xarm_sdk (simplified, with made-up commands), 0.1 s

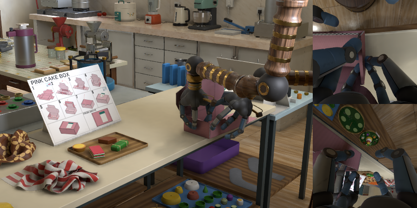R 431 123 67, 50 35 -80, -18 94 29, 92, tips 0 -56 179, 55 0 179, 0 55 179, -56 0 179. L 559 130 45, 6 -9 -99, -65 75 -11, 16, tips 0 11 177, 27 -1 176, 1 -24 176, -11 0 177. Base. Camera -624 1669 734, 65 -70 -29, -74 -68 0
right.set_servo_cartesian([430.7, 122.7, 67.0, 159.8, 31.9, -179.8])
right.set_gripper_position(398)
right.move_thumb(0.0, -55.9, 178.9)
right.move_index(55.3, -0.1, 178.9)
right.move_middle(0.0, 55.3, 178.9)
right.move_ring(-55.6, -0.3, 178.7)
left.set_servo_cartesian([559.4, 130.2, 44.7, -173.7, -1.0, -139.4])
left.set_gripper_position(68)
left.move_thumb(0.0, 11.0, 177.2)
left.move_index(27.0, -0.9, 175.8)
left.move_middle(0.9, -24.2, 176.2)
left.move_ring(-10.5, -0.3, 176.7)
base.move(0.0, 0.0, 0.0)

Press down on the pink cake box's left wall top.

right.set_servo_cartesian([431.4, 121.6, 52.4, 159.8, 31.9, -179.8])
right.set_gripper_position(401)
right.move_thumb(0.0, -56.2, 178.7)
right.move_index(55.6, -0.1, 179.0)
right.move_middle(0.0, 55.6, 179.0)
right.move_ring(-55.2, -0.2, 178.6)
left.set_servo_cartesian([559.7, 130.1, 44.4, -173.8, -1.0, -139.3])
left.set_gripper_position(1)
left.move_thumb(0.0, 6.3, 174.5)
left.move_index(26.0, 1.1, 175.8)
left.move_middle(-3.5, -19.0, 173.8)
left.move_ring(-3.4, -0.2, 173.4)
base.move(-0.1, 0.0, 0.0)
